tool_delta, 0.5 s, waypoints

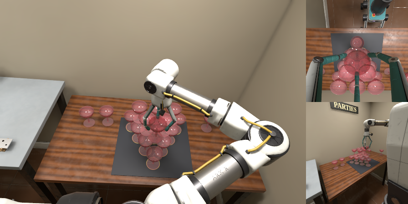R 75 704 568, 0 100 0, -86 0 52, 76, tips 0 -44 199, 39 23 200, -38 22 199. Base. Camera 1733, 5 70 71, 100 -7 0

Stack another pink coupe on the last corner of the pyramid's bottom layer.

R501500558500499500486t500504499i495497499m505497499 B500500500
